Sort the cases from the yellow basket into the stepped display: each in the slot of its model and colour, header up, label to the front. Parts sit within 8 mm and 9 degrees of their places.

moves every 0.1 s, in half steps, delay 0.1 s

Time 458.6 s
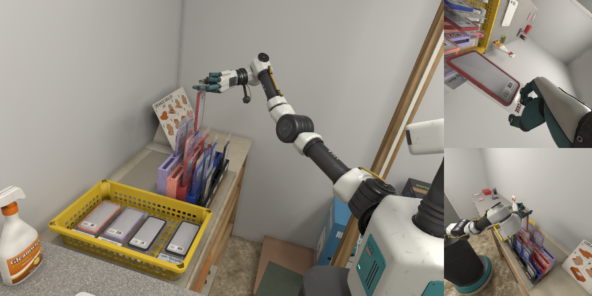C528 R491580527402512518484510402040t514521624i521542563m504609626r490538559l479538554e574592474

hold
hold
hold
hold
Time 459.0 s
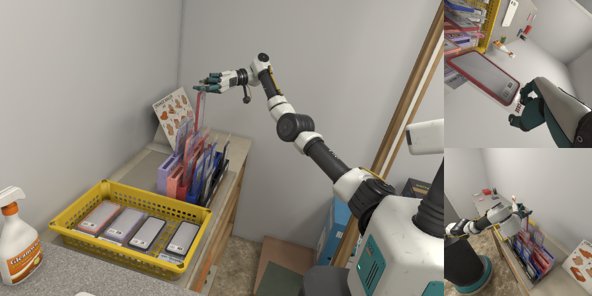C528 R492580527402512518484511402040t514521624i521542563m504609626r490538559l479538554e575591474

hold
R506508495
R507522493500500503500
R510542493498500504500
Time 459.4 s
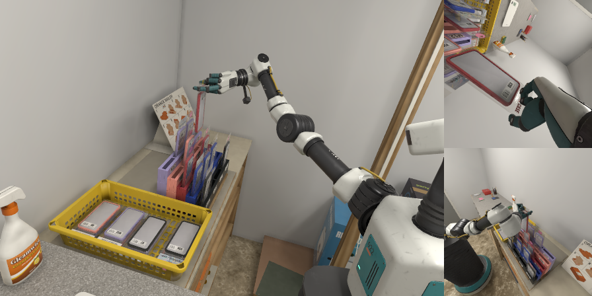C528 R492581527402512518484511402040t514521624i521542563m504609626r490538559l479538554e575591474

R513558494498500504500
R513568496497500505500
R513578496495500507500
R509580498494500505500
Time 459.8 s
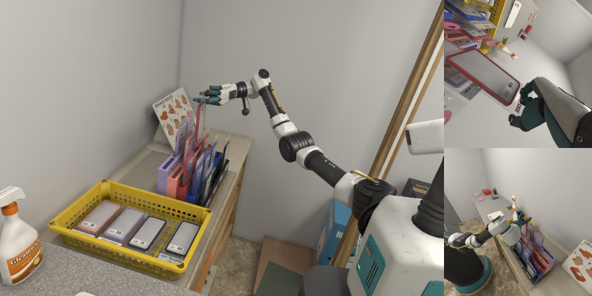C528 R493594527402510518483508402040t514521624i521542563m504609626r490538559l479538554e582610479

R507578499494500503500
R506572500496498501500
R504568502496498501500
R504558502496500501500
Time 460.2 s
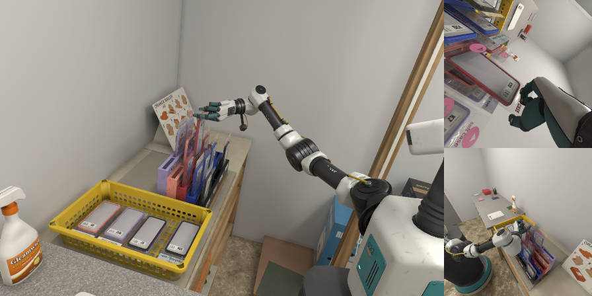C528 R494610528402508517483504402040t514521624i521542563m504609626r490538559l479538554e590618481

R504552499496500501500
R506534497
R504520496
R503508495
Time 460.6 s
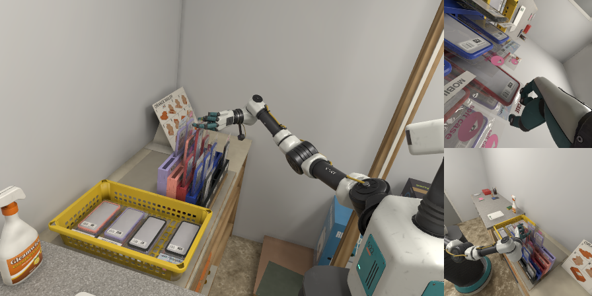C528 R494620529402508517483502401040t514521624i521542563m504609626r490538559l479538554e591621481

hold
R505498493
hold
hold
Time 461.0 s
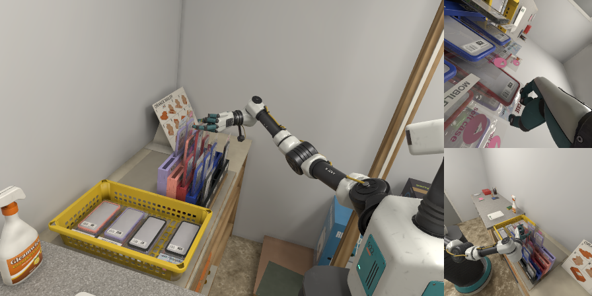C528 R494621529402508517483502401040t514521624i521542563m504609626r490538559l479538554e591621481

hold
hold
hold
R503496492
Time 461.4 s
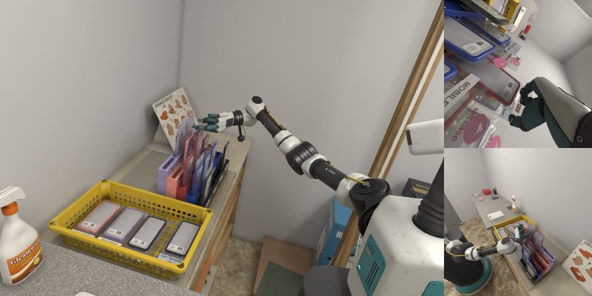C528 R494621529402508517483502401040t514521624i521542563m504609626r490538559l479538554e591621481

R505496490
R505496490
hold
hold
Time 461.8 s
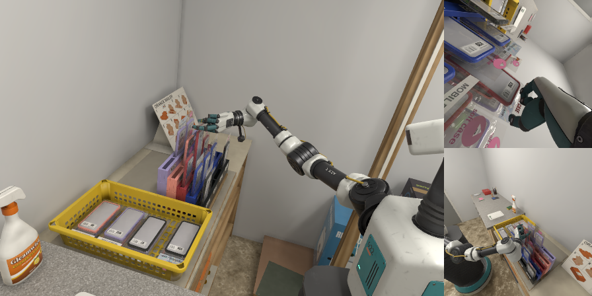C528 R494621529402508517483502401040t514521624i521542563m504609626r490538559l479538554e592622481

hold
R503496497499500501500
R501494501
R500498500
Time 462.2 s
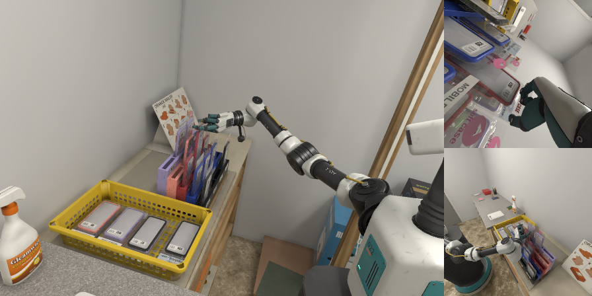C528 R494621529402508517483501401040t514521624i521542563m504609626r490538559l479538554e592622481

R499502496499500499500
R502508493
R505508493500502500500
R506508495
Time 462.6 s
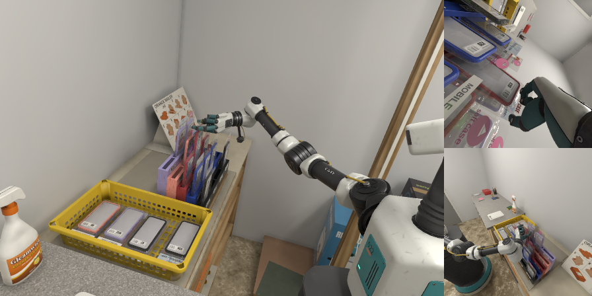C528 R493622529402508517483501401040t514521624i521542563m504609626r490538559l479538554e589621481

R507506499
R506502500
R502502496503500500500
R502504490506500497500
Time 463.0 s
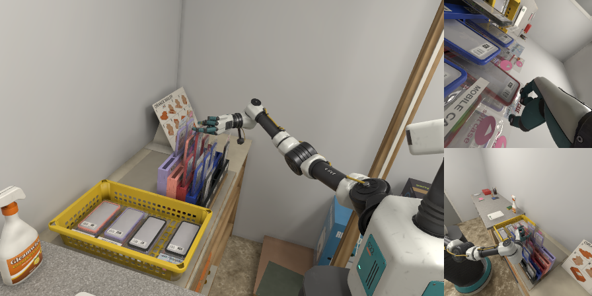C528 R494624530402508517483501402040t514521624i521542563m504609626r490538559l479538554e590622481

R501504486507500499500
R502502485507500499500
R502502485506500497500
R502502485506500497500
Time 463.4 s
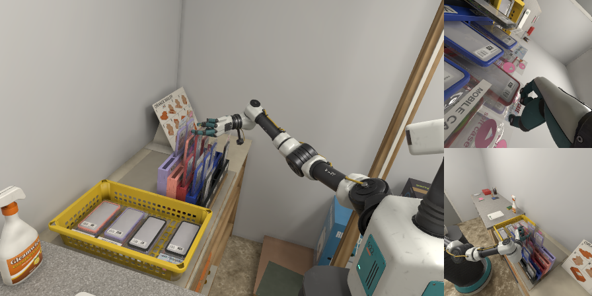C528 R493626529402508518483506402040t514521624i521542563m504609626r490538559l479538554e591623481

R502502485504500499500
R502504485504500499500
R502504487503500500500
R502506487503500500500
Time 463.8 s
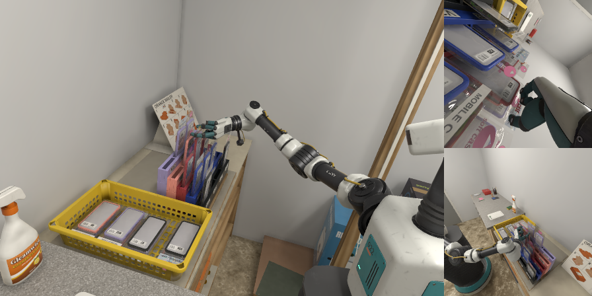C528 R493627527402509518483509402040t514521624i521542563m504609626r490538559l479538554e595625481

R503506489501500499500
R505506490500500492500
R507504493498500486500
R510502493495500483500
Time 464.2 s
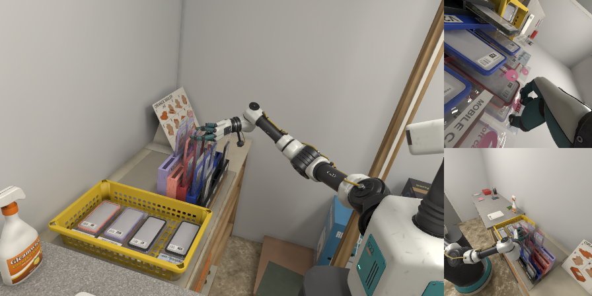C528 R493630526402512518483510402040t514521624i521542563m504609626r490538559l479538554e596625482

R510502493495500483500
R510504493495500483500
R507502493497500484500
R509504492497500484500
